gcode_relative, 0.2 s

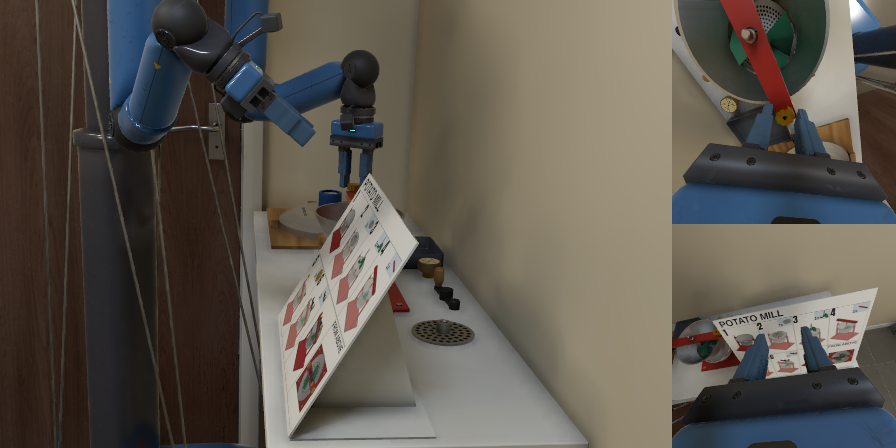R 411 -314 363, 70 33 -64, 42 -91 0, 47. L 345 134 198, 0 0 -100, -100 9 0, 32. Base. Camera 851 -1396 537, -32 91 -26, 94 34 4

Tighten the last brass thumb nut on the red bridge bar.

T2 G91 G1 X-0.7 Y-0.7 Z0.9 A0.1 B0.2 C0.6 S19.4
